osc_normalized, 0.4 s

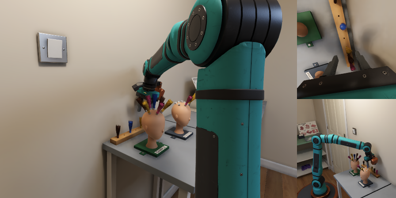R 732 -79 115, 15 9 -98, 83 54 18, 53. Camera -80 214 368, 91 -35 -21, -35 -94 5

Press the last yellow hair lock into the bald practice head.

[0.032, 0.031, -0.202, 0.000, 0.000, 0.000, 0.03]
